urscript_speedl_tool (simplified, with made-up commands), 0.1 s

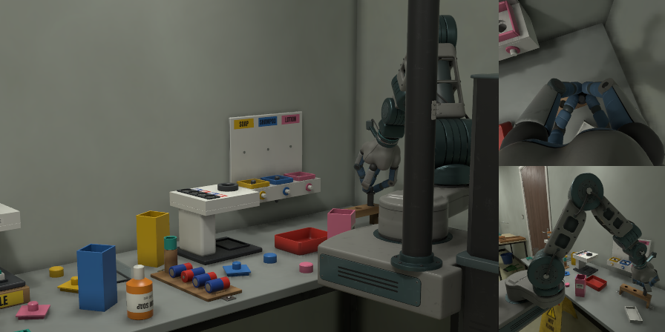R 334 405 2118, -19 82 54, 86 40 -31, 14, tips 0 -10 157, 11 0 158, 0 23 158, -21 0 157. Base. Camera 528, 0 16 99, 100 1 0

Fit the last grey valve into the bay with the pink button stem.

speedl(in_tool([0.071, -0.128, -0.167, 0.14, -0.13, -0.29]), a=5)
rq_move(255)
set_thumb([0.000, -0.012, -0.009])
set_index([0.000, 0.000, 0.000])
set_middle([0.000, 0.000, 0.000])
set_ring([0.000, 0.000, 0.000])
set_base([0.000, 0.000, 0.00])
